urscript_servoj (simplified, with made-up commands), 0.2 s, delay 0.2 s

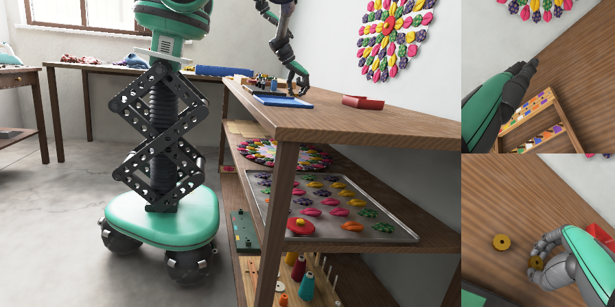R joints 100 19 -115 99 47 -64 98, 520 16 814, 0 1 -100, 100 0 0, 19, tips 16 31 124, 24 64 125, 6 65 125, -10 40 61, -21 40 55. L joints 18 126 -13 116 109 -40 21, 470 392 1053, 0 0 -100, -100 0 0, 29, tips 56 -104 74, 27 -143 97, 5 -153 102, -18 -145 97, -39 -121 88. Torso joints 232. Base. Camera 144 -1160 916, 10 94 -31, 99 -7 9
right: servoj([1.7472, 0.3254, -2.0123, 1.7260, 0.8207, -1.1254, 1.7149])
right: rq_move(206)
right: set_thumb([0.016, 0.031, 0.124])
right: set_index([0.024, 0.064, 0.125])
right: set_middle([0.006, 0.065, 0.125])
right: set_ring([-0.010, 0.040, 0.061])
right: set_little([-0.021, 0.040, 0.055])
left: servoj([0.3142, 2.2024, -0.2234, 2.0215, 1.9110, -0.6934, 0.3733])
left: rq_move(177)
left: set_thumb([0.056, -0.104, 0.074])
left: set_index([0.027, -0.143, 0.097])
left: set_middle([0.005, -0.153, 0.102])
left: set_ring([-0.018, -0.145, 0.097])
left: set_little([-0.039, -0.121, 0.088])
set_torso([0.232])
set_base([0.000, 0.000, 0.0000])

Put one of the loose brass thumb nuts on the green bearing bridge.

right: servoj([1.7815, 0.3385, -1.9959, 1.7527, 0.8546, -1.1444, 1.6995])
right: rq_move(244)
right: set_thumb([0.015, 0.044, 0.120])
right: set_index([0.023, 0.058, 0.123])
right: set_middle([0.006, 0.056, 0.122])
right: set_ring([-0.010, 0.041, 0.057])
right: set_little([-0.021, 0.041, 0.052])
left: servoj([0.3164, 2.2024, -0.2250, 2.0222, 1.9113, -0.6935, 0.3728])
left: rq_move(176)
left: set_index([0.027, -0.144, 0.096])
left: set_little([-0.040, -0.123, 0.085])
set_base([0.000, 0.000, -0.0001])
